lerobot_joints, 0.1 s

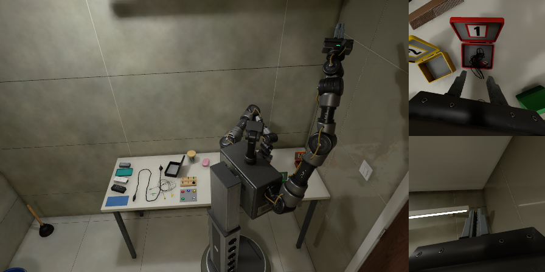R joints 157 7 -69 34 -29 -1 -67, 425 -58 1988, 58 52 63, 67 -74 0, 5. L joints 99 34 -122 128 -72 -14 25, 416 283 889, 8 14 -99, 40 -91 -10, 46. Torso joints 754. Base. Camera -630 -816 2318, 35 71 -61, 88 -47 -4
{"right_j1.pos": 156.9, "right_j2.pos": 7.2, "right_j3.pos": -69.0, "right_j4.pos": 34.2, "right_j5.pos": -29.2, "right_j6.pos": -0.9, "right_j7.pos": -67.5, "right_grip.pos": 5, "left_j1.pos": 99.1, "left_j2.pos": 34.3, "left_j3.pos": -121.6, "left_j4.pos": 127.8, "left_j5.pos": -72.5, "left_j6.pos": -14.2, "left_j7.pos": 24.5, "left_grip.pos": 42, "t1.pos": 754.3, "forward.pos": 0.0, "left.pos": 0.0, "turn_left.pos": 0.0}

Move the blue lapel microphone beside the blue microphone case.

{"right_j1.pos": 156.9, "right_j2.pos": 7.1, "right_j3.pos": -69.0, "right_j4.pos": 34.1, "right_j5.pos": -29.2, "right_j6.pos": -0.9, "right_j7.pos": -67.5, "right_grip.pos": 0, "left_j1.pos": 96.9, "left_j2.pos": 33.1, "left_j3.pos": -121.5, "left_j4.pos": 126.7, "left_j5.pos": -72.4, "left_j6.pos": -14.9, "left_j7.pos": 34.0, "left_grip.pos": 42, "t1.pos": 754.2, "forward.pos": 0.2, "left.pos": 0.0, "turn_left.pos": 0.0}
